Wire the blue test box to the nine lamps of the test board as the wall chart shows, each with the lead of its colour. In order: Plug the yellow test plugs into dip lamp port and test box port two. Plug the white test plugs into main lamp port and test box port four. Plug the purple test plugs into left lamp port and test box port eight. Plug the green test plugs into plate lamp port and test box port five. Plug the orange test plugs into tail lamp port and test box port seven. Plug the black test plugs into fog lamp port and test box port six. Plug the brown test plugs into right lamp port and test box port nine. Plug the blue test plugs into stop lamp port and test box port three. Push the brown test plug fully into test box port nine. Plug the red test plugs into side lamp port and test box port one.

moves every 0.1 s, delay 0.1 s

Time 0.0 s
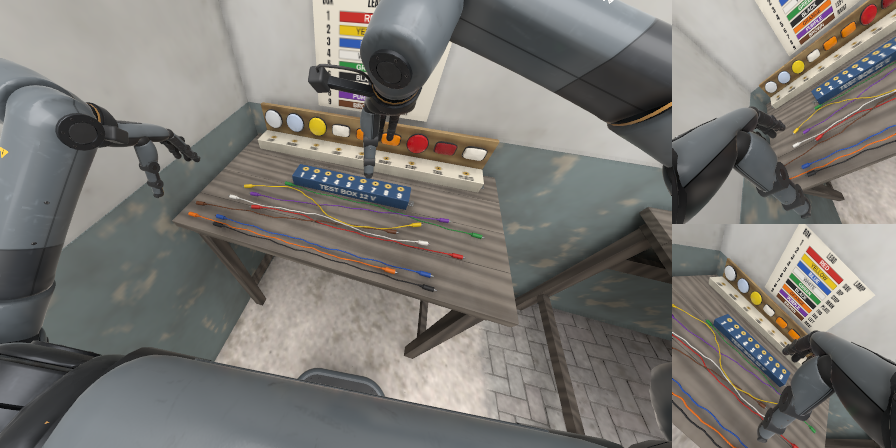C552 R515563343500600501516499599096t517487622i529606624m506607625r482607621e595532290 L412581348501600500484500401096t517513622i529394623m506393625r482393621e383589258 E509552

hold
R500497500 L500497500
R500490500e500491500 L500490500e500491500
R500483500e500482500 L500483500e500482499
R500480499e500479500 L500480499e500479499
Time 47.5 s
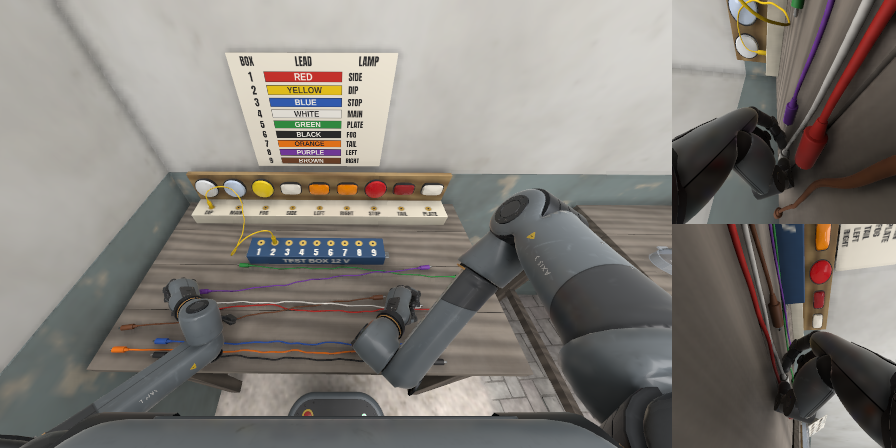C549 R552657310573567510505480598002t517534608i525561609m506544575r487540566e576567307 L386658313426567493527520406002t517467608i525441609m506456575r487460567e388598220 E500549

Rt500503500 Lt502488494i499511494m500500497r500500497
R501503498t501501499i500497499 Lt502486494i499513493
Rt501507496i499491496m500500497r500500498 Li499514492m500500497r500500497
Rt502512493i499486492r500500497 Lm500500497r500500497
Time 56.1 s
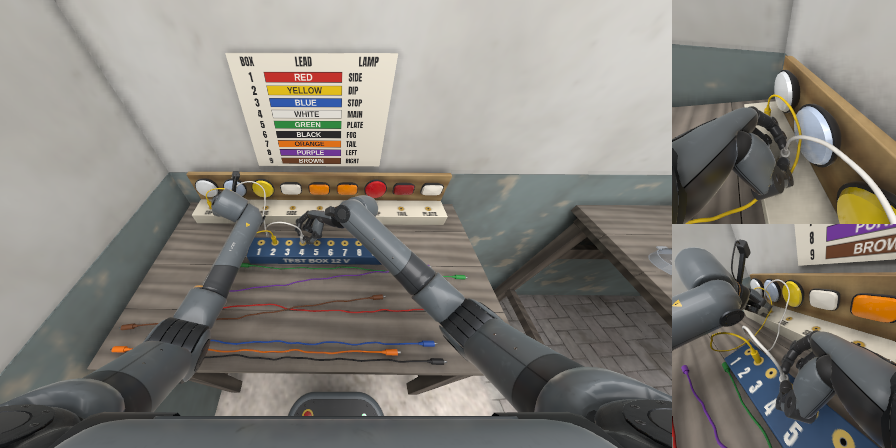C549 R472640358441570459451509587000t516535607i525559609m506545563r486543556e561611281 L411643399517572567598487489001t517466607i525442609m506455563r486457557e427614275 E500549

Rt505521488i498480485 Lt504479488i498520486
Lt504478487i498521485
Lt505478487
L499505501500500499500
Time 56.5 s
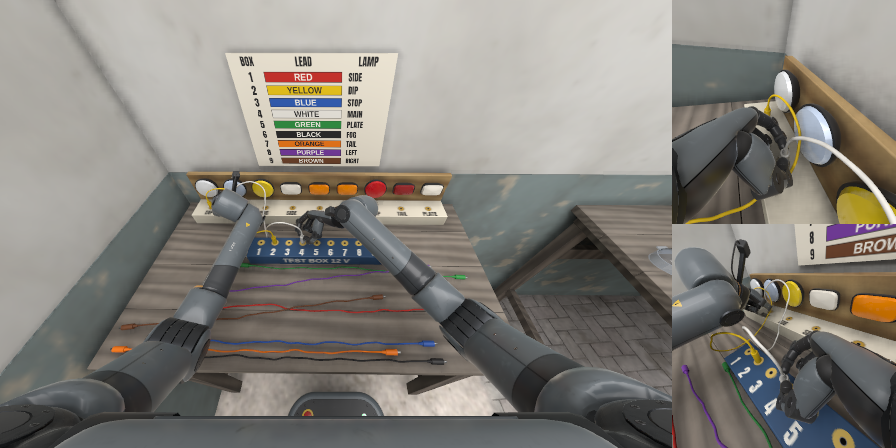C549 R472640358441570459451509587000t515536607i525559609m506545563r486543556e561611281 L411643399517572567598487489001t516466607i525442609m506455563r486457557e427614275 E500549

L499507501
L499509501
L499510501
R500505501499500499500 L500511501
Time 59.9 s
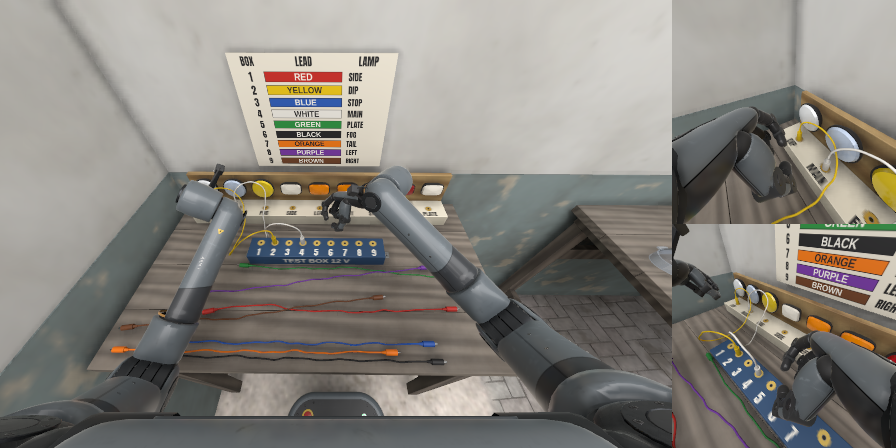C549 R497620355457585470462512592010t517528607i526565609m506544573r487540566e579607279 L407620373509585551596505474011t517473607i526434609m506456575r487460567e415617259 E500549

R548486481507507478500m500500501 L500487463484512518500
R546492483508506478500 L500494466484512518500
R543499486508506478500 L499499468485512517500e478490482
R541504488508507477500 L499504471485512517500e477489482
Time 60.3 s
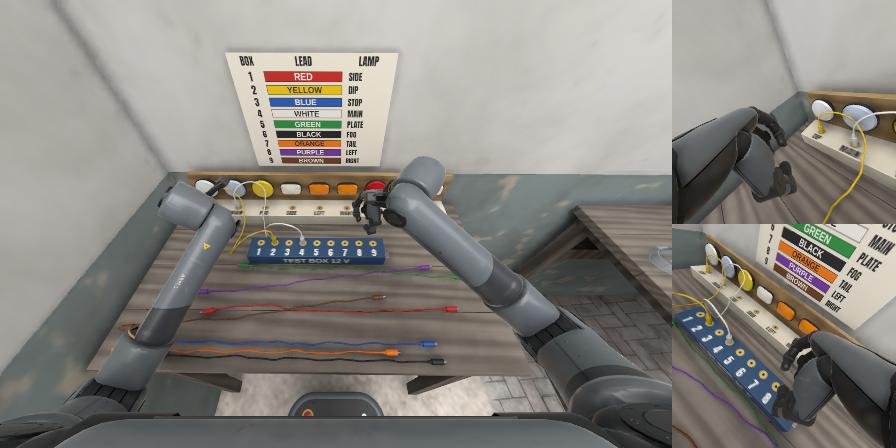C549 R519613347484598485475510596010t517528607i526565609m506544575r487540566e593602274 L406614355492595531586522454011t517473607i526434609m506456575r487460567e407615251 E500549

R538509491508507477500 L499509474485512517500
R537513493508507478500 L500512476485512517500
R536516495508507478500 L500515477485512517500
R534518495508506477500 L500518478485512518500
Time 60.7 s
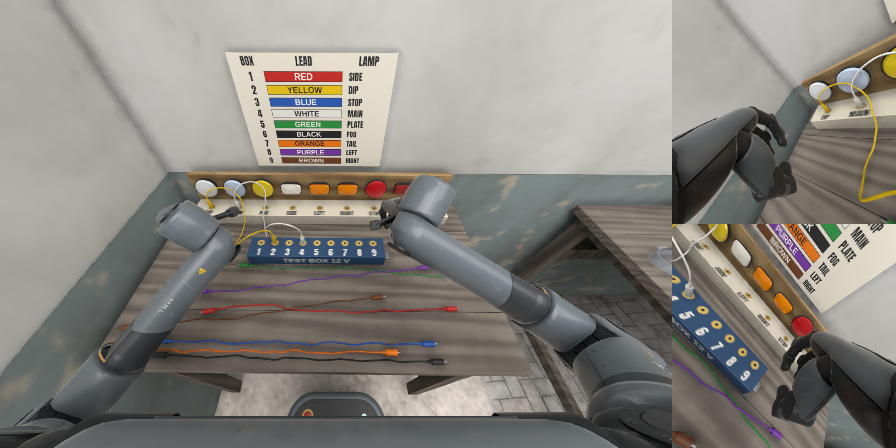C549 R538616343516599498489504599010t517528607i526565609m506544575r487540566e602598269 L405617342470595513568531434011t517473607i526434609m506456575r487460567e398610243 E500549

R533521496508507477500 L500520478485512517500
R533524496508507478500 L499523478485512517500
R533529497508507479500e507496493 L498527479486512517500e485484486
R532533497508506480500e504498494 L499531479487511516500e487485488
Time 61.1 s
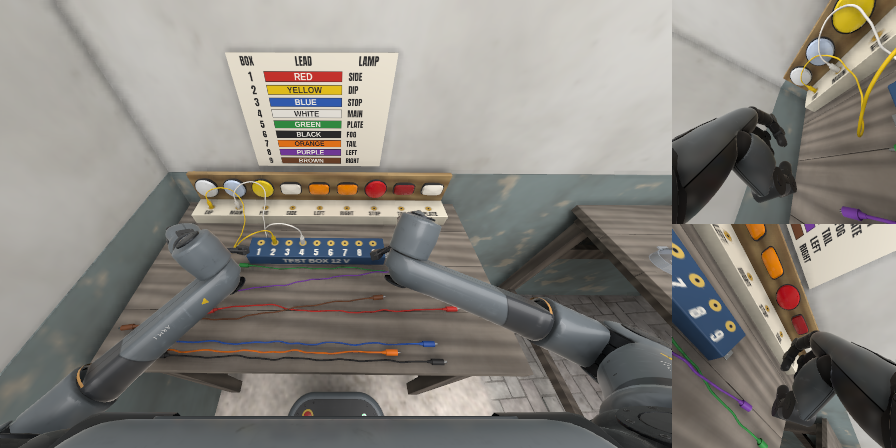C549 R554625342548588507499493600010t517528607i526565609m506544575r487540566e606595265 L404625332447585501546529416011t517473607i526434609m506456575r487460567e391604236 E500549

R528536497507505482500e500503495 L499535481488509514500
R522538498505504486500e496507496 L499538484490508511500
R514534499503503491500e495508497 L499535490493505507500
R508528499502502495500 L499530494496503504500
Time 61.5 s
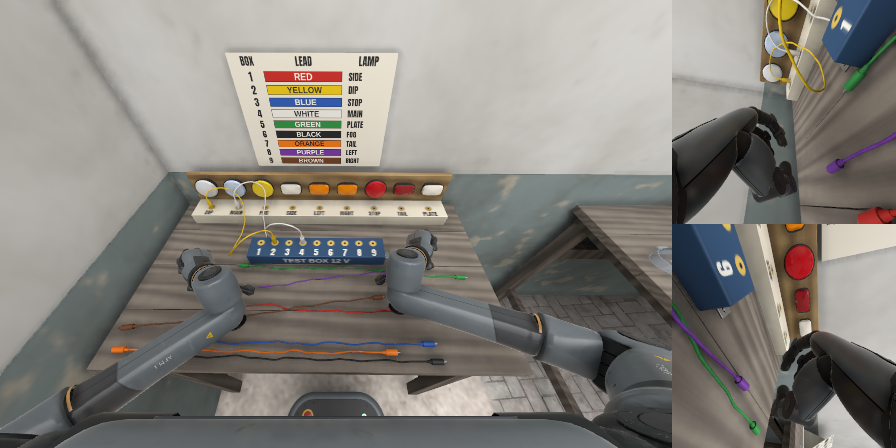C549 R566640341570571510504482598010t517528607i526565609m506544575r487540566e606596263 L402640323429571496526521406011t517473607i526434609m506456575r487460567e387600232 E500549

R504520499 L500522497
R501513500 L500514498
R500507500 L500506499500500500500
hold
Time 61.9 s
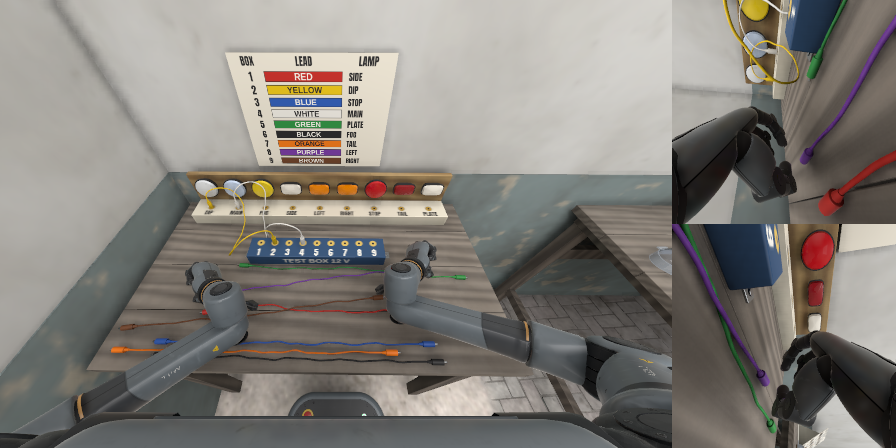C549 R569649341573567510505480598010t517528607i526565609m506544575r487540566e605599262 L402650321426568496523519404011t517473607i526434609m506456575r487460567e388601231 E500549

L500500500
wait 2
R501502500t500501500i500498499 L500503500
R501505500t501507498i500493497m500500498r500500499 L501506500t500494498i499505498m500500498r500500499
R500509500500499499500t500502500i500498499m500501500r500500501 L501509500500501500500t500498500i500502500m500500499r500499500
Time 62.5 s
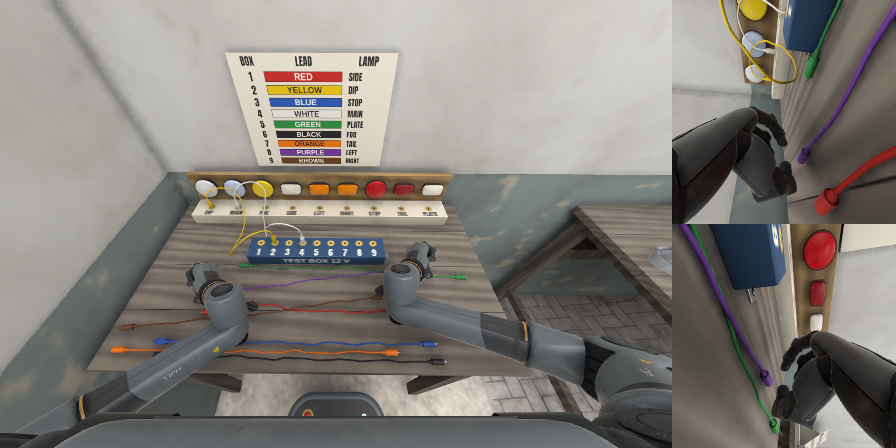C549 R569650341573568510505480598010t517528607i526565609m506544575r487540566e604599262 L402651321426568496523519404011t517473607i526434609m506456575r487460567e388601231 E500549

R500511500t501507498i500494498m500500498r500500498 L501512500t501495499i500505499r500500499
R500511500t499498501i500502502m500500501r500500501 L501513500500501501500t501489496i499510495m500500498r500500497
R501510500t500501500i500498500r500500499 L500511500t500501500i500501500m500500501r500501500
R500508500t499497502i500503502r500500501 L500509500t500496499i499505499m500500499r500500499
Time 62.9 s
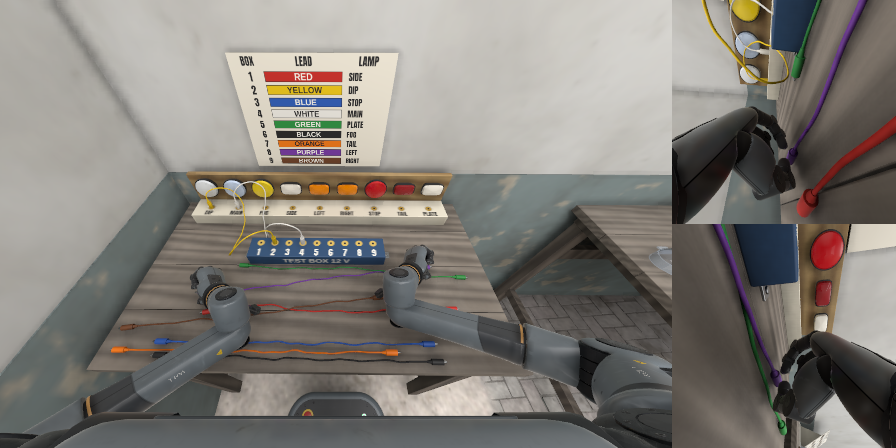C549 R569654341574567510504480598002t518533606i525559607m506544573r487540566e603601262 L403656321426567496522519404002t518467606i525441607m506456574r487460566e390603231 E500549

R500506500t500498501 L500509499t500506503i500495503m500500502r500500502
R499504500 L499505501
R500504500i500501500 L499505500t500505502i500494502
Li500495503
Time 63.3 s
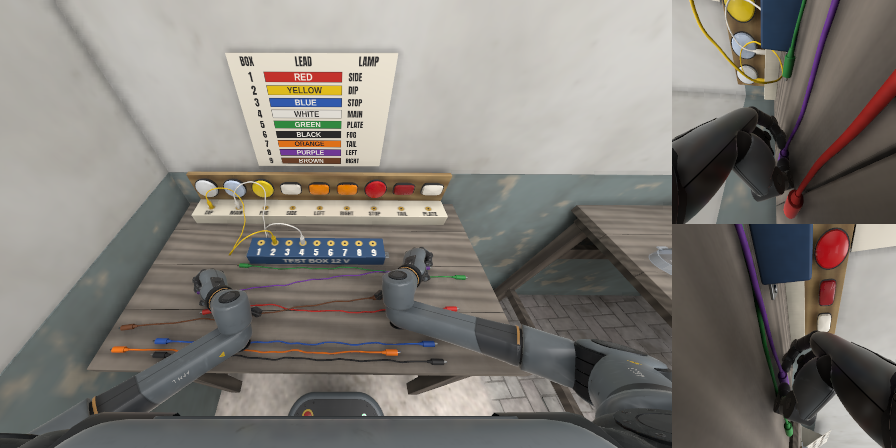C549 R569656341574567511504480598005t517531607i525562609m506544575r487540566e603601262 L403658321426567497521519404004t517469607i525440607m506456574r487460566e390604231 E500549

Rt500498501 Li501495503
Rt500497501i500501501 Lt501503502
Li500495503
Rt501497501i500502501 L499504501
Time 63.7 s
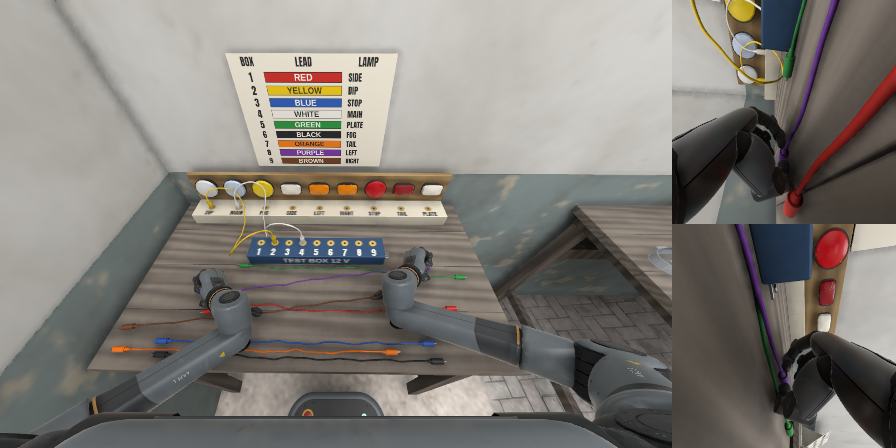C549 R569657342573567511504480598005t517531607i525562608m506544575r487540566e602602262 L403658322426567497521520404006t516470607i525439608m506456575r487460567e390604232 E500549

Rt501500501i500499501 Lt501500501i500499502
Rt501504501i500496501 Lt501495500i500504501
hold
Rt501504500i500495500 Li500505500
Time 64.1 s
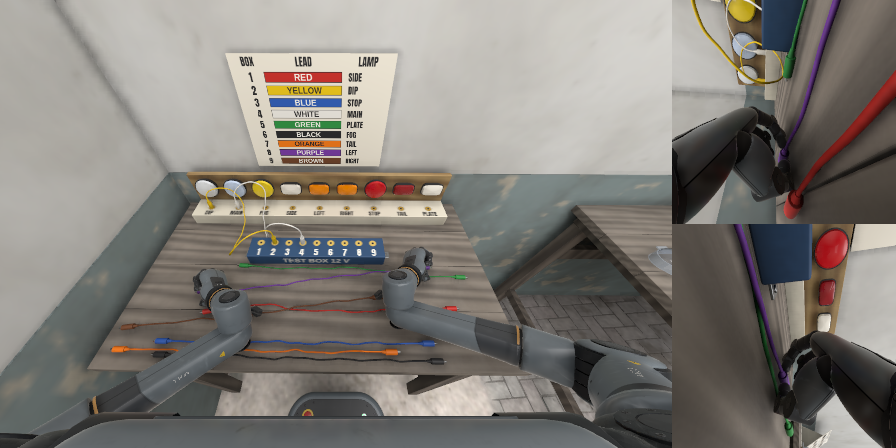C549 R569657342573567511504479598004t517531608i525561609m506544575r487540566e602602262 L403658322426567497521520404006t516469608i525438609m506456575r487460567e390604232 E500549

Rt500501500i499494500 Lt500502499i500500501
Rt501504497i500495497m500500499r500500499 Lt501497497i500504498m500500499r500500499
Rt502510495i499490494m500500497r500500497 Lt501491495i499509495m500500497r500500497
Rt503516492i499485491 Lt502486493i499513493
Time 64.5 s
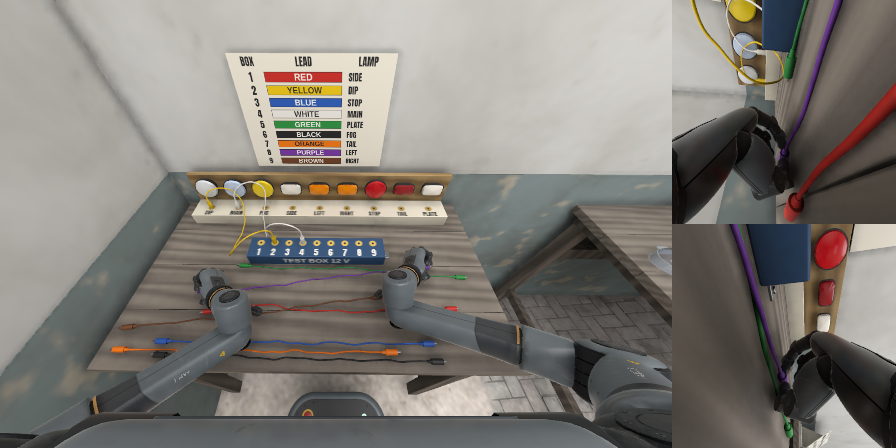C549 R569656342573567511504479598001t517533608i525559609m506544575r487540566e602601262 L403658322426567497521520404003t517467607i525440608m506456575r487460567e390604232 E500549

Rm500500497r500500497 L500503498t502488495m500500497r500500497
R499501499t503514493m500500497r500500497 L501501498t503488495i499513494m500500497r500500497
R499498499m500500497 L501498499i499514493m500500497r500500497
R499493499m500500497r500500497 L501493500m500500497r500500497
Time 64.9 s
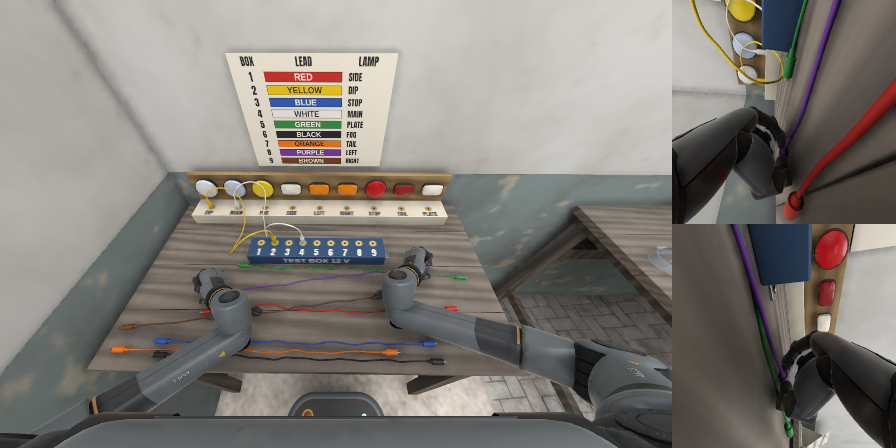C549 R569656341573567511504480598000t515535607i525559609m506544571r487541562e603601262 L403658322426567497521520404000t516465606i525440608m506456571r487460563e390604231 E500549

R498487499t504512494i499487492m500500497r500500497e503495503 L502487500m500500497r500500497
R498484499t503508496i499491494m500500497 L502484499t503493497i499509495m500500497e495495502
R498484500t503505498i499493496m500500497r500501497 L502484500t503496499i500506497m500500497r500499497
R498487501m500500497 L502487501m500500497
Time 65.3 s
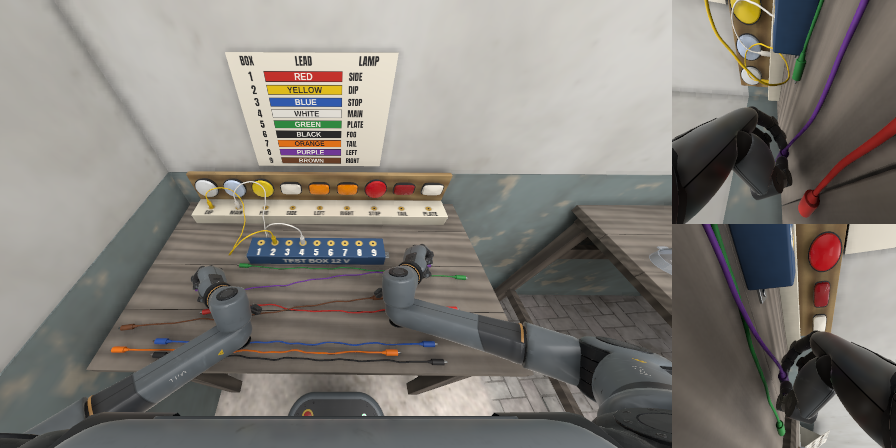C549 R568652341573567511504480598000t515535607i525559609m506544567r487541559e604600262 L404653321426567497521519404000t516465606i525441609m506456567r487460559e389602231 E500549

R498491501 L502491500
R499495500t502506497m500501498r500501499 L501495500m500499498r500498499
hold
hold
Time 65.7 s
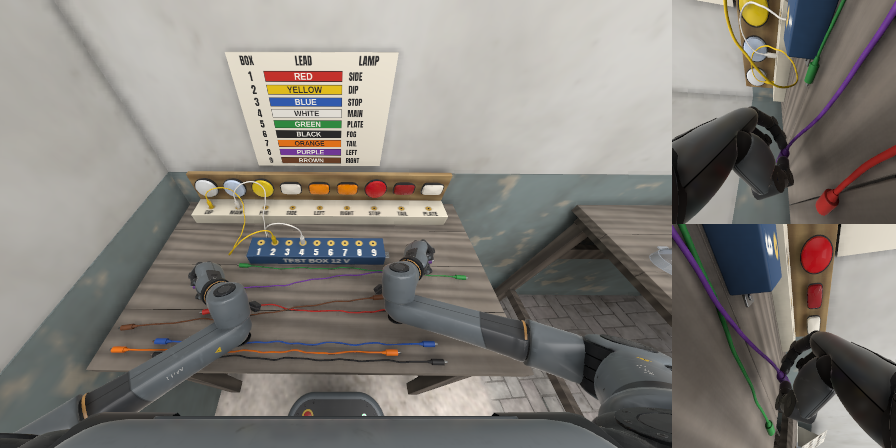C549 R567647341573567511504480598000t516535607i525558609m506544564r487542557e604599262 L404649321426567497521519404000t517465607i525441609m506456564r487458557e388602231 E500549

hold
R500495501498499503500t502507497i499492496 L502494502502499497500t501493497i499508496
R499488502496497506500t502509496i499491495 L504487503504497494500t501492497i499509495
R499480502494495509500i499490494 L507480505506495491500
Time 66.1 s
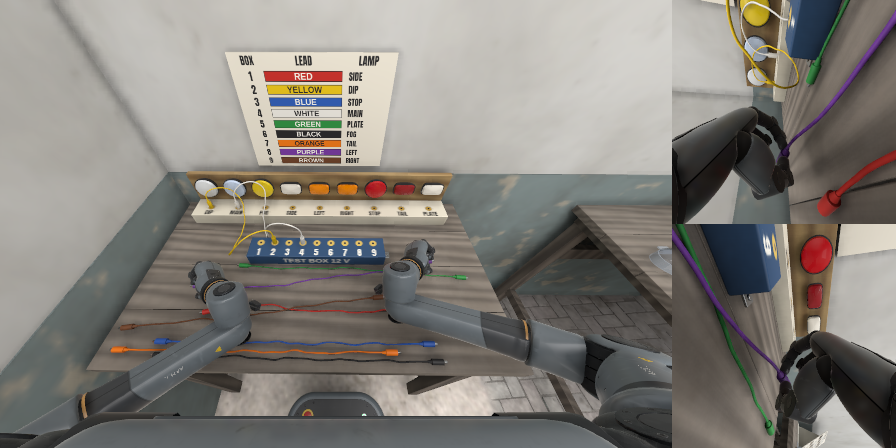C549 R567646341572568510504481598001t516535607i525558609m506545563r486542556e605598262 L405648322427568497522520405001t517465607i525441609m506455563r486457556e389602231 E500549

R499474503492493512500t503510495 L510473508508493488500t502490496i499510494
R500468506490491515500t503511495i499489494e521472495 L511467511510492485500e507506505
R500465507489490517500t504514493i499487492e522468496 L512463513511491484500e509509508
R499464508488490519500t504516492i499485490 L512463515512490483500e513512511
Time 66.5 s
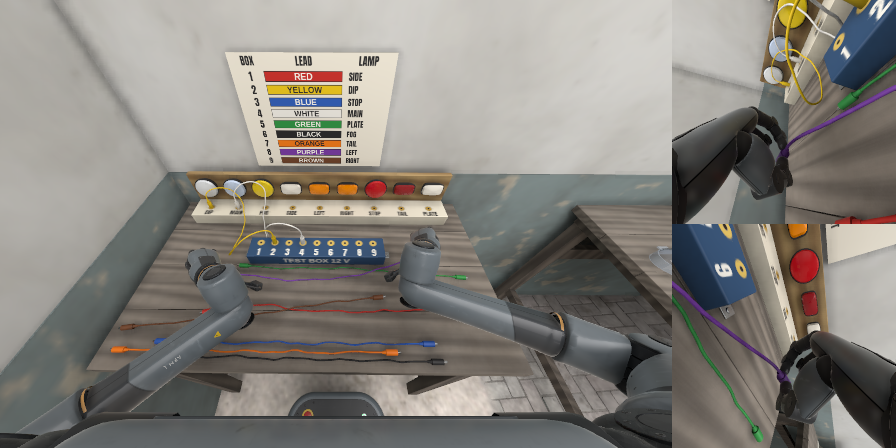C549 R567636343558581508496493600000t515535607i525558609m506545563r486542556e612590260 L409637325441581499536525410000t516465607i525441609m506455563r486457556e391604232 E500549

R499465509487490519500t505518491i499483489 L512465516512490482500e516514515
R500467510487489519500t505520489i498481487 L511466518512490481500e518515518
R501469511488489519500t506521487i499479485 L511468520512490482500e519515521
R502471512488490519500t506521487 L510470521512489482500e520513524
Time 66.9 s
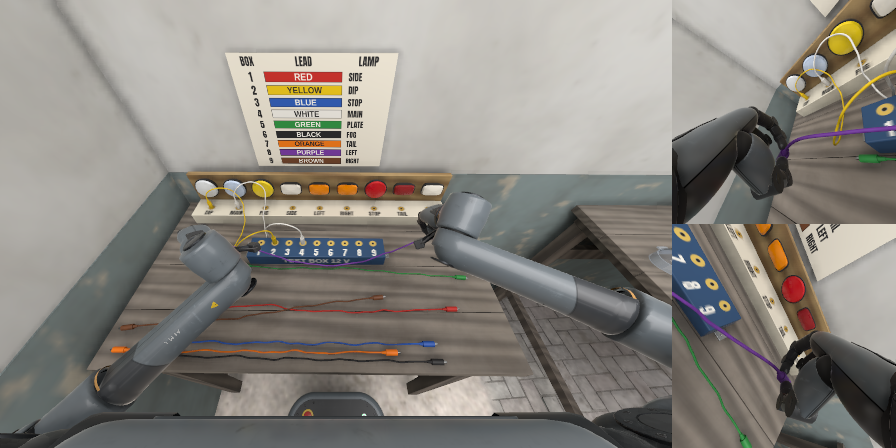C549 R565621346533594499479509597000t515536607i525558610m506545563r486542556e620576259 L415622333465593508556528422000t516465607i525441609m506455563r486457556e397610238 E500549

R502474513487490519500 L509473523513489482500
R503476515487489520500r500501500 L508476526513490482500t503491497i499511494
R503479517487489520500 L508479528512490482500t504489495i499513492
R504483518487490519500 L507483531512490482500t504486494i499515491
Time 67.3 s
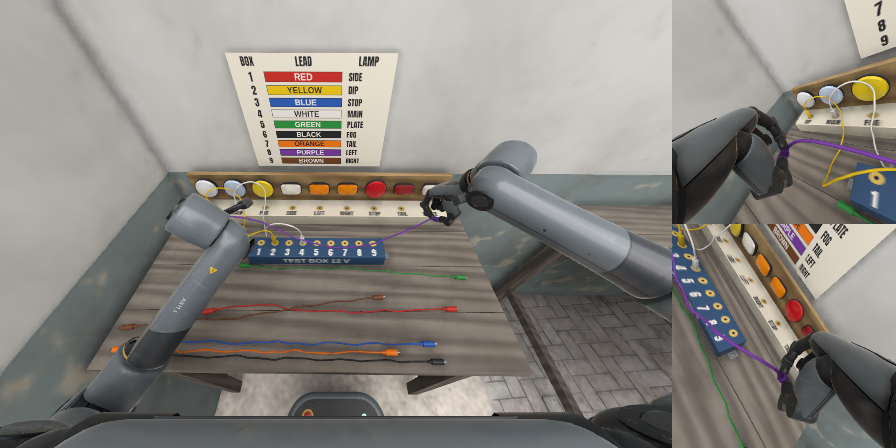C549 R565610351507598484459517590000t513536607i525558610m506545563r486543556e621569262 L420610344490597522575522438000t516465607i525442609m506455563r486457556e407615249 E500549

R504486518487490519500 L506486534513490482500t505484492i499516489
R505488519488489519500 L505488536513490482500t505482491i499518487e520501523
R505490520488489519500 L505490537513490482500t505480489i498520485e519499523
R504491520488490519500 L504491537513489482500t505479488i498521484e521499522
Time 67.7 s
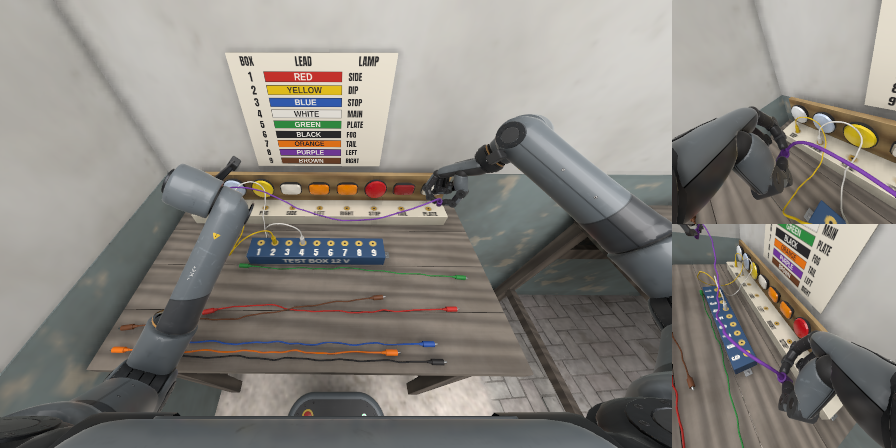C549 R567603359483592465440519578000t513536607i525558610m506545563r486543556e615572273 L424603359512591540588509453000t516465607i525442609m506455563r486457556e417617260 E500549

R502492520488490518500 L506492537512490482500e522498520
R493498517490494514500 L517498532510492486500t507480489e522498516
R481505513493499510500 L529505524508493490500e522500511
R468513509497504505500t508519489i498481486 L544512515504495495500e517500508
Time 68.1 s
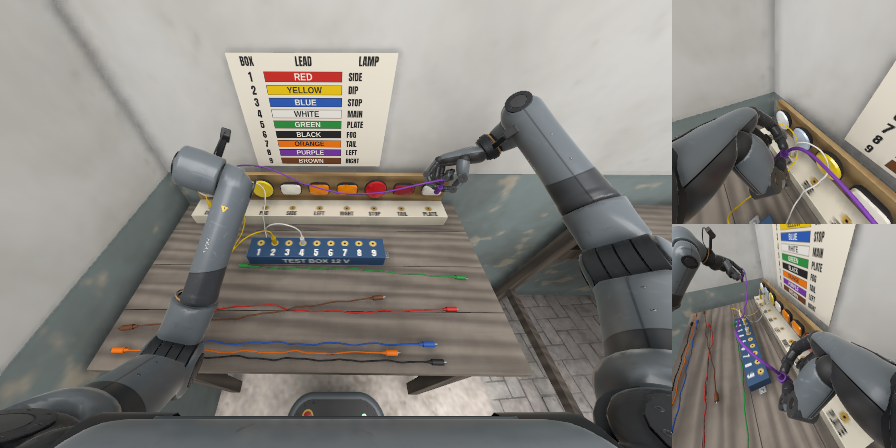C549 R566599366466577446425513565000t513536607i525558610m506545563r486543556e602571289 L429599375527578557594492467000t514464607i525442609m506455563r486457556e427616269 E500549

R457518506500507501500t508515492i499484489m500500499r500500499 L555517509502497499500t508482490i499519485e511498508
R453521504500509499500t507510495i499488492 L559520507501498500500t508486494i499516489m500500499r500500499e505495510
R452522504500510500500t507512494i499486491 L559521507500498499500t507490496i499512491m500499498r500499499e507494513
R453523504500510500500t507515492i499484489 L557523508500498499500t506491497i499512492m500500499e509491517
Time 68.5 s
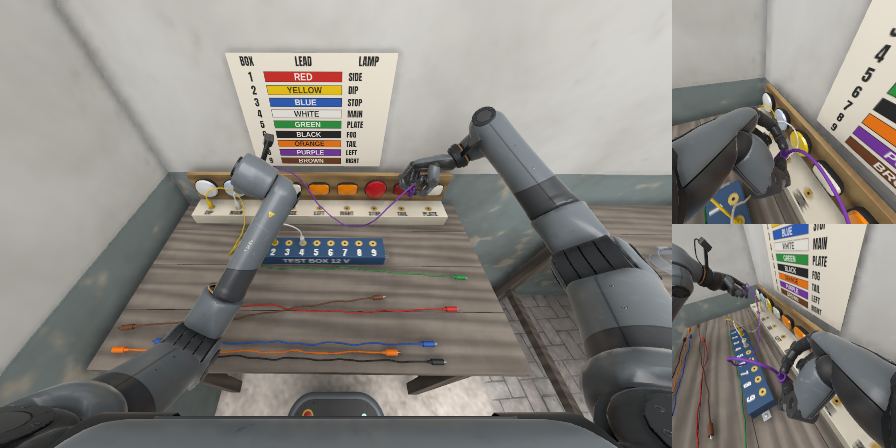C549 R548606370459574447430512571000t514536607i525558610m506545562r486543556e597577291 L452606381527574562595489472000t514464607i525442609m506455563r486457556e432615274 E500549

R454525502499510501500t507517491i499483488m500500501r500500501 L556525509501497499500t505488494i499514490e509489519
R458529496498510502500t507519489i499481486 L552528511502496499500t505485493i499516489m500500501r500501501e509486521
R464533491497510503500t507521487i498479484 L545532512504495499500t505483491i499517487e515489517
R478535485496509504500 L527534512506494498500t506481490i499519486m500500501e516496507
